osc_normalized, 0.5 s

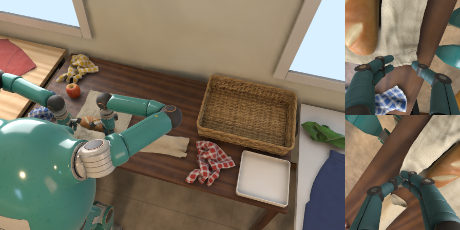R 308 -111 833, -14 0 -99, 69 71 -10, 0, tips 0 -8 146, 12 3 147, -12 4 148. L 287 96 802, 0 0 -100, -99 -13 0, 38, tips 0 28 145, 12 -27 147, -12 -27 146. Base. Camera -326 -588 2050, 56 15 -81, 28 -96 2

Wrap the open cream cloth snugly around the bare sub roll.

[0.000, 0.000, 0.000, 0.000, 0.000, 0.000, 1.00, 0.000, 0.000, 0.000, 0.000, 0.000, 0.000, 0.000, 0.000, 0.000, -0.007, -0.005, -0.143, 0.000, 0.000, 0.000, 0.40, 0.000, 0.000, 0.000, 0.000, 0.000, 0.000, 0.000, 0.000, 0.000, 0.000, 0.000, 0.000]
